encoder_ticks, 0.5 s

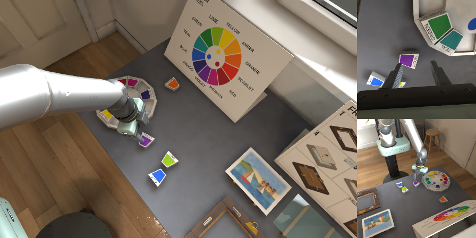R joints -11 43 7 104 -35 32 97, 568 99 59, 16 -19 -97, 79 62 1, 58. Torso joints 462. Camera 457 -178 771, 29 30 -91, 76 -65 3
1924,2534,2123,3236,1654,2409,3150,58,462

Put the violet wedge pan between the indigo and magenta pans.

1848,2555,2037,3232,1655,2440,3359,58,462
